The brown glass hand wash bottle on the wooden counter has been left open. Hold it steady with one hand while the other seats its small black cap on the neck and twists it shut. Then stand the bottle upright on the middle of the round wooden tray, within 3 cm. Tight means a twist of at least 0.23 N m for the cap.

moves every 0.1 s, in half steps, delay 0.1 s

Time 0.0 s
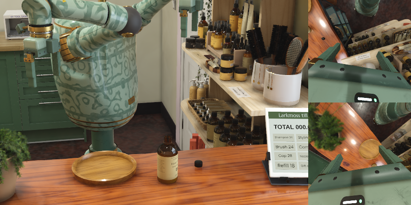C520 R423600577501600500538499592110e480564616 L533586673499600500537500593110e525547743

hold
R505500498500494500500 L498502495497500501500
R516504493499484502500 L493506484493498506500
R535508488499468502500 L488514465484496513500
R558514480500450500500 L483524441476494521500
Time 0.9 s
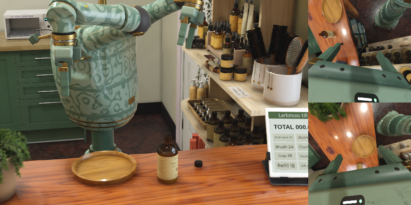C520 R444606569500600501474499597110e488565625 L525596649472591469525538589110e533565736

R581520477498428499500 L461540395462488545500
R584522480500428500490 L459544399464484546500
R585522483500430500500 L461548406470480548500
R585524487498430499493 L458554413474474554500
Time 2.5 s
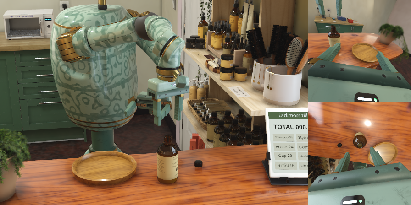C520 R512628565500600500419500442060e497571636 L491641609466514407406500534110e520638732

L497500501
hold
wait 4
R497498501
hold
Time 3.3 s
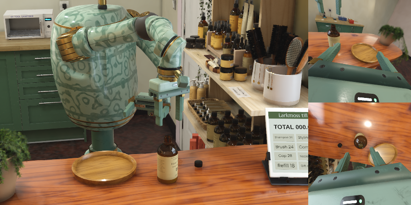C520 R512628565500600500419500442060e497571636 L491641609467514407406500534110e520639732

hold
R499500502500500500497
R500508500
R498518499
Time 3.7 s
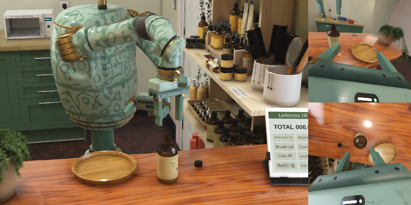C520 R512629565500600500419500442057e497571636 L491641609467514407406500534110e520639732

R497536497500500500495
R496548494500500500493
R495546496
R497536497
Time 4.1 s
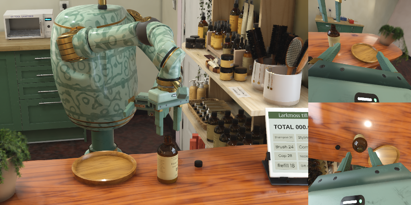C520 R511638564500600500419500442050e498576635 L491642609467514407406500534110e520639732

R500526500
R499516502
R499508502
hold
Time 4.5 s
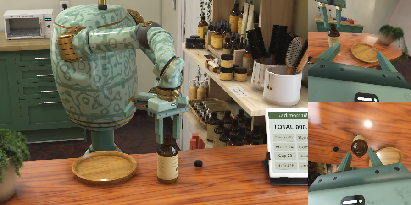C520 R511642564500600500419500442050e498579635 L491641609467514407406500534110e520639732

R500500500
R498500499500498500460
R497500501500498500460
R499498502500500500460
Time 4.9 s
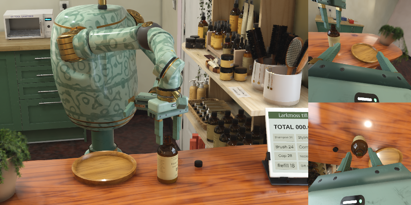C520 R511643564500600500419500441020e498579635 L491641609467514407406500534110e520639732

R499498502500502500480
hold
hold
R500498500
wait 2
